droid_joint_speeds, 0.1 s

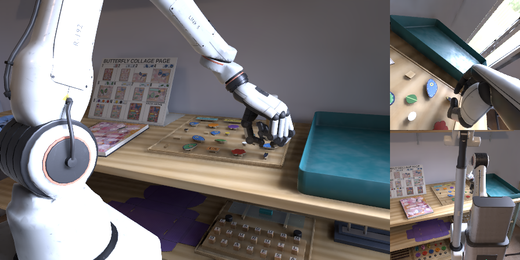R joints -5 16 112 -64 61 89, 606 -77 39, 0 0 -100, 35 -94 0, 3, tips 24 49 155, 25 84 156, 9 62 105, -14 57 94, -30 56 85. Torso joints 401. Base. Camera -88 -465 353, 69 66 -31, 68 -73 -4

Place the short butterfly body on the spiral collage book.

[0.01, 0.12, 0.01, -0.05, -0.11, 0.16, 0.98, 0.000, 0.000, 0.000, 0.000, 0.000, 0.000, 0.000, 0.000, 0.000, 0.000, 0.000, 0.000, 0.000, 0.000, 0.000, 0.000, 0.000, 0.000, 0.00]
